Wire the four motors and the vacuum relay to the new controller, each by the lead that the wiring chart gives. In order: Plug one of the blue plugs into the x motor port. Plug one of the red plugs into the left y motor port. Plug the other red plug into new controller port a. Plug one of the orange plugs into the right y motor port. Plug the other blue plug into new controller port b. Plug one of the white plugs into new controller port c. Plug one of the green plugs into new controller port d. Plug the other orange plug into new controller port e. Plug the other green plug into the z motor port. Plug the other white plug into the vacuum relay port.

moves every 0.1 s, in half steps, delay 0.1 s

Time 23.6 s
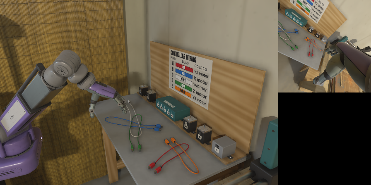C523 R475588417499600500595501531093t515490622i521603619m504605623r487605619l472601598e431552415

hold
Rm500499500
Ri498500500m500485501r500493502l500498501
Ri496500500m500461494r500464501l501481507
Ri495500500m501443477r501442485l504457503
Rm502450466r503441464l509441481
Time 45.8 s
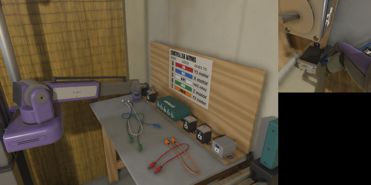C523 R499665647502505600496600495000t512544620i515566623m507533570r492529564l483531556e479627580

hold
R500498500t506524487i506468489
R500500500t502509496i502489498
R500502500t500500499i500501500r500500499l499500500
R500502500t500500499r500500501l500500501
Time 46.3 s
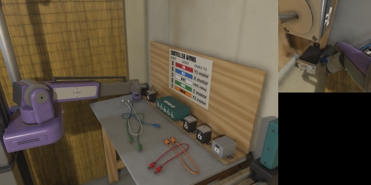C523 R499665647503505600496600495000t512542620i515565623m507533570r492529564l483531556e479627580

R499500492i499501500r500500501l501500500
R497498480t501501500i500502500r500500499l501500500
R497498467t501500499i500503500r500500499
R497494461t502493500i500506500m500500504r500500503l500500503
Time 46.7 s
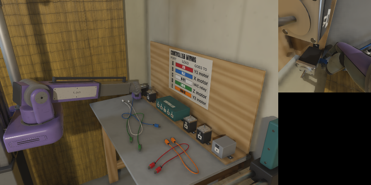C523 R499665645503505600496600496000t512539621i515567623m507533570r492529565l483531556e479628578

R499472466t502487501m500501505r499501507l500500505
R500448477t502489501i500502500m500502511r499501505l500501510
R493432481t501494501i500498500m500501506r499503506l500500506
R484430484t501498501i500497500r500502505l500500503
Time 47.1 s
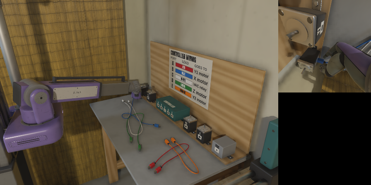C523 R499660639503505600496600496009t514529621i515572623m507534576r492529570l483531562e478623572

R476446487i500497500m500501506r500501503l500500505
R477468489i500498500r500500502
R487484492r500500502l500501502
Rm499501503r500500502l500501502
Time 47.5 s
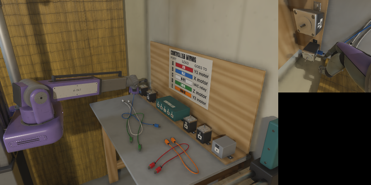C523 R494649636503505600496600495010t515527622i515569623m507535585r492531576l482531568e474613569

Rm499501502l500501502
Rl500501502
Rl500501502 B500499500
Rm500501500 B501492500
B503479500
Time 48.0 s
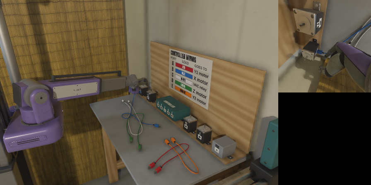C523 R494649636503505600496600495011t515527622i515568623m506536587r492531578l482532570e474613569

B505465500
B506454501
B506446501
B507443500
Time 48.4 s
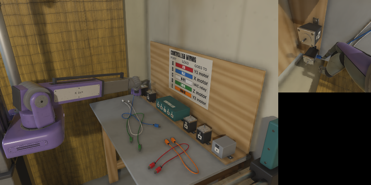C523 R500649623503505600496600496011t515527622i515568623m506537587r492531578l482532570e480613556

B507444500
B506451500
R496500501 B505459500
B503472500
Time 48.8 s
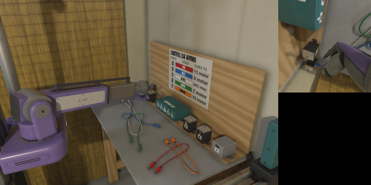C523 R511649602502504600496600496011t515527622i515568623m506537587r492531578l482532570e490613535

B501487500
hold
hold
hold
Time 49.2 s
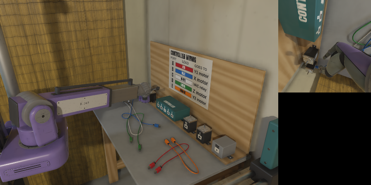C523 R514649595502505600496600496011t515527622i515568623m506537587r492531578l482532570e493613528

hold
R490474476500488487500
R481456452498474471500
R490464415494462458500
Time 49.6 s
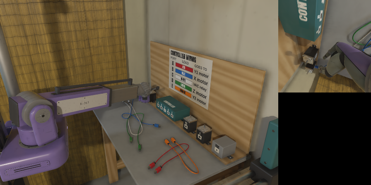C523 R513648594499505600500600495011t515527622i515568623m506537587r492531578l482532570e493612527

R503486391489454451500
R509502385489448449500
R508508389487446451500
R508510396487444451500
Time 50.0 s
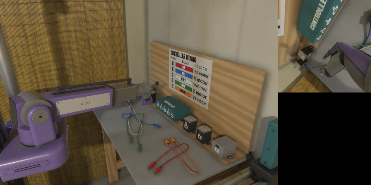C523 R512644573471516595535594495011t515527622i515568623m506537587r492531578l482532570e494607510

R508508402490442453500
R505504405491440455500
R506502407491440456500
R507500409492438458500
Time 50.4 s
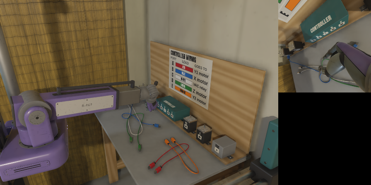C523 R513647548442540571566574513011t515527622i515568623m506537587r492531578l482532570e501604492

R509500410494436458500
R507500415495434461500
R504500420496434463500
R503498423496434465500
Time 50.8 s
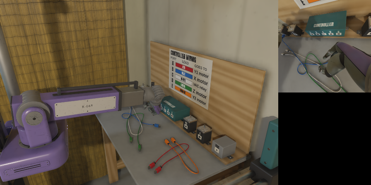C523 R514648531432559543573556539011t515527622i515568623m506537587r492531578l482532570e505601484

R502500421497432467500
R501502417499432466500
R502504413500434464500
R500504415503436461500
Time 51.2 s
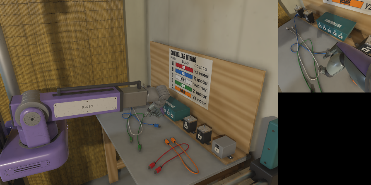C523 R515649511439579506555537575011t515527622i515568623m506537587r492531578l482532570e508598473

R500506415505438458500
R496508410503442454500
R493510405500442451500
R491512401498440456500
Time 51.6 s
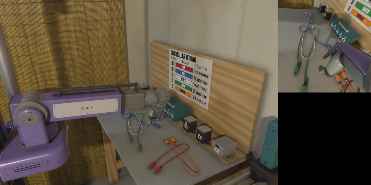C523 R516651495464593489530522593011t515527622i515568623m506537587r492531578l482532570e505597464

R494514398496438463500
R499516392495434474500
R502518389496430489500
R505522386498430505500
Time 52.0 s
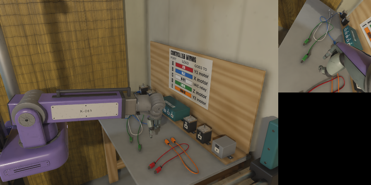C523 R516655470501598480486520597011t515527622i515568623m506537587r492531578l482532570e500598446

R508524387503432520500
R508526402507442532500
R505528424508456535500
R503528454508472529500
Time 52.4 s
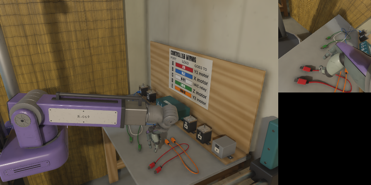C523 R517659451498599483446513583011t515527622i515568623m506537587r492531578l482532570e512603436

R503526478504484518500
R503516490501492508500
hold
hold
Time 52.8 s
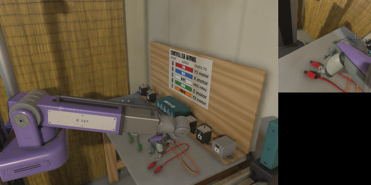C523 R517664445486598486433501574011t515527622i515568623m506537587r492531578l482532570e521611431

R498498501
hold
hold
hold
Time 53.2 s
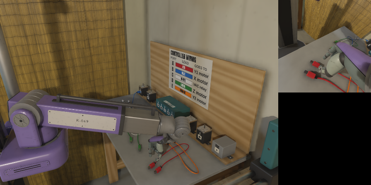C523 R517665445486598486433501574011t515527622i515568623m506537587r492531578l482532570e521611432

R495512487500498500500
R492524477
R494530483
R499530496
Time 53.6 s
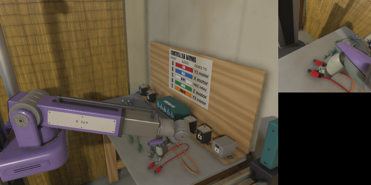C523 R516668442486598486432501574011t515527622i515568623m506537587r492531578l482532570e521613430

R500526500
R497518499
hold
hold
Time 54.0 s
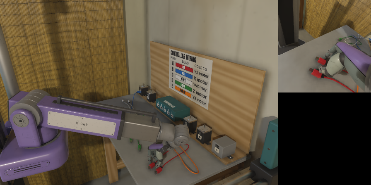C523 R516673442485598486432501574011t515527622i515568623m506537587r492531578l482532570e521618429

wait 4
R498500501
hold
hold
hold
Rt500504500i500499500
Rt500505500i500497500
Rt500505500
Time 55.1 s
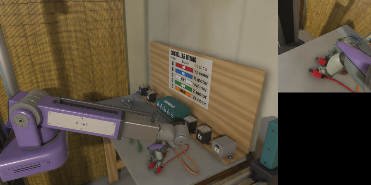C523 R516673442486598486432501574011t515527622i515568623m506537587r492531578l482532570e521618430

Rt500505500i500496500
Rt500505500i501496500
Rt500505499i501495499
Rt500505499i501495499
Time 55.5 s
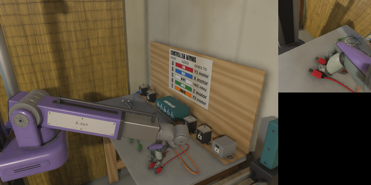C523 R516673442486598486432501574003t515532622i516564622m506537587r492531578l482532570e521618430

hold
R499500498t500503499i499502501
Rt501510496i501495499m500498497r500499496l501500498
Rt502516493i502486496m500498496l502499496
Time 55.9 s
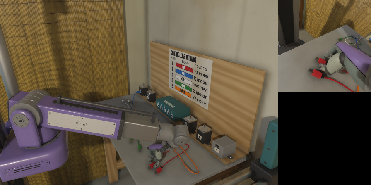C523 R516673442486598486432501574000t515535622i516562622m506537587r492531578l482532570e521618430

Rt501515493i502483495m501498496r500499496
Rt501515494i502483495m501498496r500499496l502499496
Rm500498496r500499496l501499496
Rm500499496r500499496l501499496
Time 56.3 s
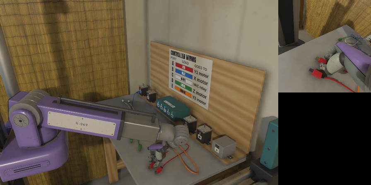C523 R516673442486598486432501574000t515538621i516561622m507534582r492530574l483531566e521618430

Rm500499496r500499496l501499496
Rm500499496r500499496l501500497
Rm500499496r500499496l501500497
Rm500499496r500499496
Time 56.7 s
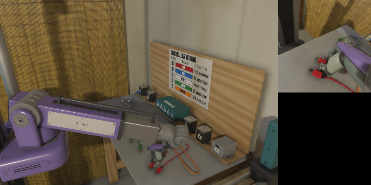C523 R516673442486598486432501574000t515537621i516561622m507533577r492529570l484530560e521618430

hold
Rm500500497r500500496l500501499
R497498499
R497496499
R499490498m500501498
R499480498
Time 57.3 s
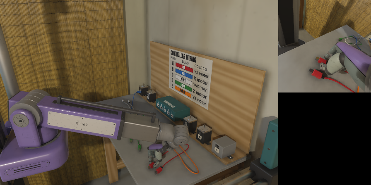C523 R516673442486598486432501574000t515537621i516561622m507532572r492528565l483531557e521618429

R499472498
R499464498
R497464499
R497472499
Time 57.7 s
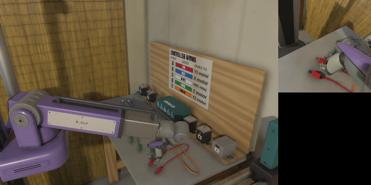C523 R516668441486598486432501574000t515537621i516561622m507533570r492528565l483531557e520614429

R498484501
R500492500
hold
hold
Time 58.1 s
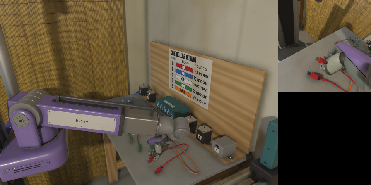C523 R516664442486598486432501574000t515537621i516561622m507533570r492528565l483531557e520610429

hold
R492492526495508491500
R488482557489520481500
R483474584488534472500
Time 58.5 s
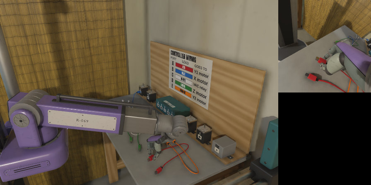C523 R515663445489598483435506576000t515537621i516561622m507533570r492528565l483531557e519609431

R480472602491544469500
R482474608495552474500
R485476609498558482500
R487480610502560495500
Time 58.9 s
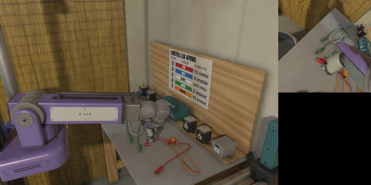C523 R512658466501598478466521592000t515537621i516561622m507533570r492528565l483531557e502601445

R489484608505558509500
R492486606504558524500
R492490604504556535500
R494492599500552542500
